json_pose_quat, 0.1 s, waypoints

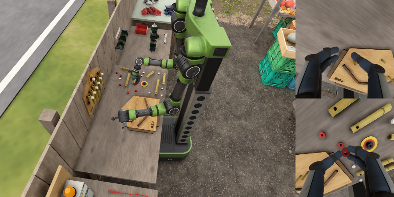R 393 -196 900, -4 -5 -100, -57 -82 6, 10, tips 0 -14 144, 12 14 147, -12 13 146. L 477 253 915, 0 0 -100, 27 -96 0, 30, tips 0 24 145, 12 -23 146, -12 -23 146. Base. Camera 346 1009 2225, -4 -61 -79, -100 1 4
{"right": {"position": [0.393, -0.196, 0.900], "rotation": [0.028, 0.954, -0.297, -0.010], "gripper": 0.010, "thumb": [0.000, -0.014, 0.144], "index": [0.012, 0.014, 0.147], "middle": [-0.012, 0.013, 0.146]}, "left": {"position": [0.477, 0.253, 0.915], "rotation": [0.000, -0.991, -0.135, 0.002], "gripper": 0.030, "thumb": [0.000, 0.024, 0.145], "index": [0.012, -0.023, 0.146], "middle": [-0.012, -0.023, 0.146]}, "base": [0.000, 0.000, 0.000]}

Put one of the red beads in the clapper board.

{"right": {"position": [0.385, -0.094, 0.894], "rotation": [0.024, 0.954, -0.298, -0.008], "gripper": 0.000, "thumb": [0.000, -0.003, 0.140], "index": [0.012, 0.003, 0.143], "middle": [-0.012, 0.005, 0.143]}, "left": {"position": [0.478, 0.253, 0.915], "rotation": [0.000, -0.991, -0.135, 0.000], "thumb": [0.000, 0.024, 0.146], "index": [0.012, -0.023, 0.147], "middle": [-0.012, -0.023, 0.147]}}
